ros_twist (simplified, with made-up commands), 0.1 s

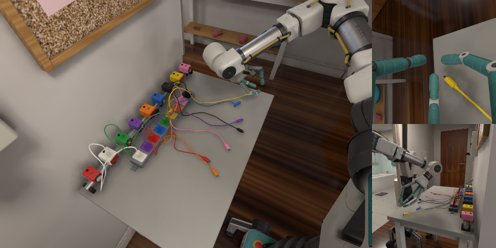R 343 -536 69, -51 -52 -68, 48 48 -73, 26, tips 0 -20 199, 16 9 200, -17 10 200. Base. Camera 277 201 681, 32 -53 -79, -88 -47 -4

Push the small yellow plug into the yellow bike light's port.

twist: {linear: {x: 0.028, y: 0.002, z: -0.023}, angular: {x: 0.00, y: 0.00, z: 0.00}}
gripper: {position: 0.023}
thumb: {thumb_x: 0.000, thumb_y: 0.025, thumb_z: 0.000}
index: {index_x: -0.020, index_y: -0.011, index_z: 0.000}
middle: {middle_x: 0.021, middle_y: -0.015, middle_z: 0.000}
cmd_vel: {linear: {x: 0.000, y: 0.000}, angular: {z: 0.00}}
